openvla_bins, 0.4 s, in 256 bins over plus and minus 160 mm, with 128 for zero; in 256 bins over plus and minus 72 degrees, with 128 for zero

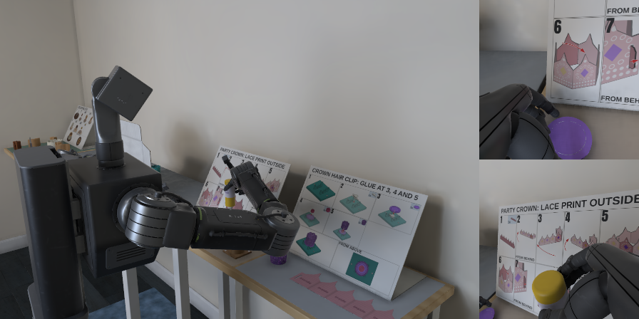R -31 96 1452, -59 46 67, 66 -21 72, 30, tips 13 17 104, 18 59 105, 3 60 105, -11 55 102, -23 56 92. L -222 220 1686, 57 82 0, -36 24 -90, 45, tips 13 0 104, 12 -78 105, 5 -37 62, -8 -34 56, -18 -33 50. Base. Camera 662, -2 -97 -26

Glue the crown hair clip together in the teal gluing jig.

128 128 128 128 128 128 47 128 128 128 128 128 128 128 128 128 128 128 128 128 128 128 128 128 129 128 128 128 122 128 124 128 128 131 128 128 128 128 128 128 128 128 128 128 128 128 128
